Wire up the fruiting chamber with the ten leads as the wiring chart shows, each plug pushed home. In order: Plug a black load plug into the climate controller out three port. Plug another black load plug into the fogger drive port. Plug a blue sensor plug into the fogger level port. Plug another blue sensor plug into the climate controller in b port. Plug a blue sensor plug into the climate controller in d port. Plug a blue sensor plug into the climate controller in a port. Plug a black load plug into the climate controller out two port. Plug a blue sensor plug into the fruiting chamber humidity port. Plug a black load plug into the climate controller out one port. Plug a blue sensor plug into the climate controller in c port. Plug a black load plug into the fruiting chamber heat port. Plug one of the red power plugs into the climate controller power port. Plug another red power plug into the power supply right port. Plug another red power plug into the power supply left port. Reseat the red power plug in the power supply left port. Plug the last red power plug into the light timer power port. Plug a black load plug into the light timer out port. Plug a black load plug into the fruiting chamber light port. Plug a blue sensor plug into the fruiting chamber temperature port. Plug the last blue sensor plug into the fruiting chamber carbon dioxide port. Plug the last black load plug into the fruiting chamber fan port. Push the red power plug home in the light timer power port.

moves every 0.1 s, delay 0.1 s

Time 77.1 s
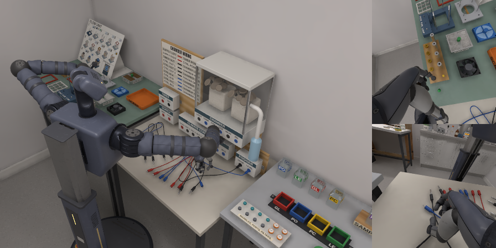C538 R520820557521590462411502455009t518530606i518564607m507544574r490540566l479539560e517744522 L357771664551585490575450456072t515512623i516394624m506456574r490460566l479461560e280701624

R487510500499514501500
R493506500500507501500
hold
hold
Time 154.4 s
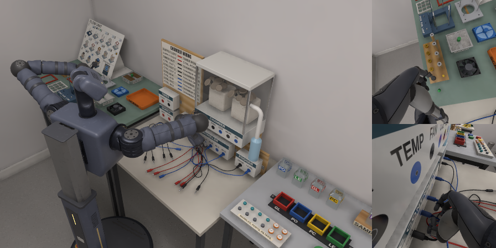C538 R518823618523589540565516426009t517531606i518563607m507545564r490543557l478541551e509734555 L357771664551585490575450456072t515512623i516394624m506456574r490460566l479461560e280701624

R489491465498532499500m500500505r500498504e501498498
R492495467498535499500r500499505l500500502
R495498469498535500500m500500502
R497500470497535500500
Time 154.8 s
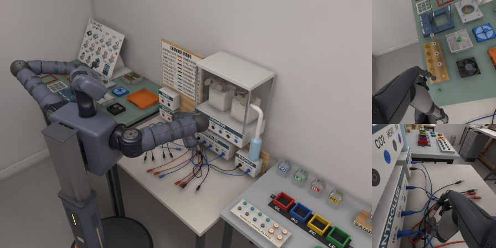C538 R512817601540589523524514404009t517530607i518564607m507543573r490540564l478540556e510733553 L357771664551585490575450456072t515512623i516394624m506456574r490460566l479461560e280701624

R498499471497535500500l500500502
R498500471498534501500
R499500472498534501500
R500501472498534501500
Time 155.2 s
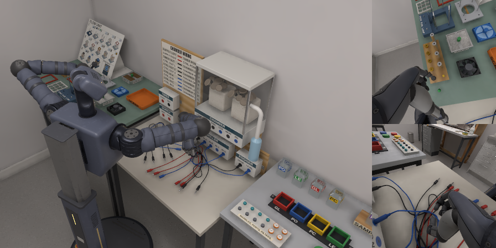C538 R511817589545589500479511403009t518530607i518564607m507543574r490540566l478540558e512737549 L357771664551585490575450456072t515512623i516394624m506456574r490460566l479461560e280701624

R501500472498534501500l501499501e507502478
R501500473498534501500e507502475
R502500474499534501500e507502472
R503500474499534502500e506502469
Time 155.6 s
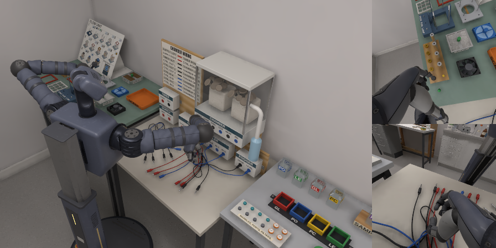C538 R511817575536589473429507430009t518530607i518564607m507543574r490540566l479539559e515739539 L357771664551585490575450456072t515512623i516394624m506456574r490460566l479461560e280701624

R505500475499534502500 Le500500500
R507501477499534502500e504503467
R509501479499534502500e502500466
R511501481500534502500e501499468
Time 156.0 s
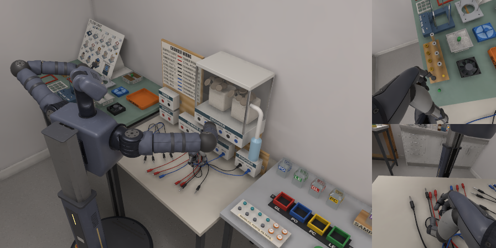C538 R512817563515589458403504475009t518530607i518564607m507543574r490540566l479539560e517740525 L357771664551585490575450456072t515512623i516394624m506456574r490460566l479461560e280702624

R511507480500534502500
R508511480500531502500
R505513480501528502500
R503513483501522501500
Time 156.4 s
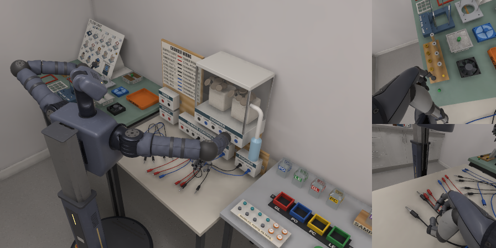C538 R515819556493589456402502519009t518530607i518564607m507543574r490540566l479539560e517741511 L357771664551585490575450456072t515512623i516394624m506456574r490460566l479461560e280701624

R501510487500515500500
R500505493500507500500
hold
R500500501500500500500
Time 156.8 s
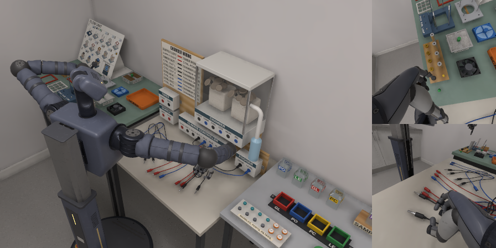C538 R515824549479589460412501547009t518530607i518564607m507543574r490540566l479539560e516742503 L357771664551585490575450456072t515512623i516394624m506456574r490460566l479461560e280701624

hold
hold
hold
R496506493
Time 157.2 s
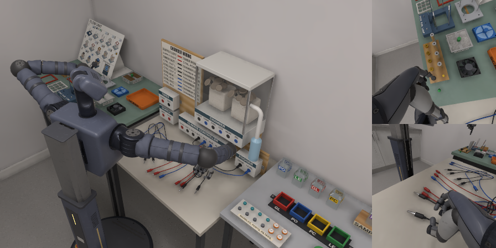C538 R515824549479589460412500547009t518530607i518564607m507543574r490540566l479539560e516742503 L357771664551585490575450456072t515512623i516394624m506456574r490460566l479461560e280701624

R493512487501499500500
R492516483501498500500
R493518484500498500500
R495518488
